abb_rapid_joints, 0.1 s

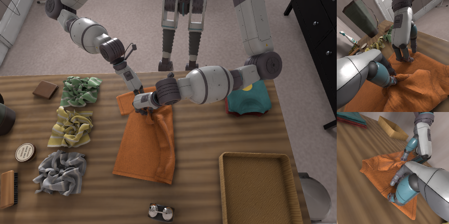R joints 51 58 -49 133 41 -61 23, 518 -138 801, 0 0 -100, 76 65 0, 26, tips 22 36 153, 30 83 154, 6 81 154. L joints 73 30 -58 106 70 -71 -24, 622 -56 831, 0 1 -100, -10 100 1, 0, tips 21 -47 154, 30 -66 156, 6 -61 154. Torso joints 446. Base. Camera 964 157 1641, -39 -13 -91, -19 98 -6
T_ROB_R: MoveAbsJ [50.5,57.7,-49.4,132.6,40.8,-60.9,23.4], vmax, fine, tool0;
T_ROB_R: g_MoveTo 26.3;
T_ROB_R: Set_thumb [21.8,35.5,152.5];
T_ROB_R: Set_index [29.6,83.0,153.9];
T_ROB_R: Set_middle [5.7,81.3,154.3];
T_ROB_L: MoveAbsJ [73.0,29.7,-58.3,105.6,70.0,-71.0,-24.1], vmax, fine, tool0;
T_ROB_L: g_MoveTo 0.0;
T_ROB_L: Set_thumb [21.1,-47.4,154.3];
T_ROB_L: Set_index [29.5,-65.8,155.8];
T_ROB_L: Set_middle [5.8,-61.3,153.5];
Set_torso [445.9];
Set_base [0.0,0.0,0.0];

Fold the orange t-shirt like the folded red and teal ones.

T_ROB_R: MoveAbsJ [50.5,57.7,-49.4,132.6,40.8,-61.0,23.4], vmax, fine, tool0;
T_ROB_R: g_MoveTo 26.7;
T_ROB_R: Set_thumb [22.2,36.1,152.4];
T_ROB_R: Set_index [29.7,83.6,154.1];
T_ROB_R: Set_middle [5.7,81.5,154.4];
T_ROB_L: MoveAbsJ [73.8,30.9,-57.4,107.4,71.4,-72.6,-23.2], vmax, fine, tool0;
T_ROB_L: Set_thumb [26.5,-89.4,134.4];
T_ROB_L: Set_index [28.5,-36.3,141.7];
T_ROB_L: Set_middle [6.8,-51.4,147.9];
Set_base [0.0,-0.1,0.0];
